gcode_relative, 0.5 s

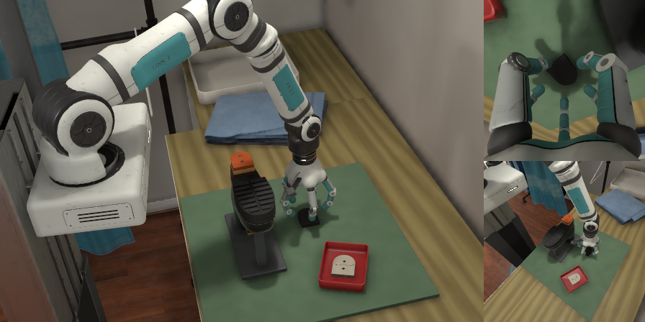R 511 294 860, 0 0 -100, -13 99 0, 75, tips 0 -45 147, 43 -14 147, 27 37 147, -27 37 147, -43 -14 147. Base. Camera 346 -1036 1988, 1 81 -59, 99 -8 -9

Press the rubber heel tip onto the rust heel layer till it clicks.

G91 G1 X0.3 Y-2.1 Z-27.1 A0.0 B0.0 C0.0 S71.2
M100 (thumb) 0.0 1.0 0.0
M100 (index) -2.0 0.4 0.1
M100 (middle) -1.2 -2.5 0.1
M100 (ring) 1.3 -1.8 0.0
M100 (little) 2.6 1.4 0.1
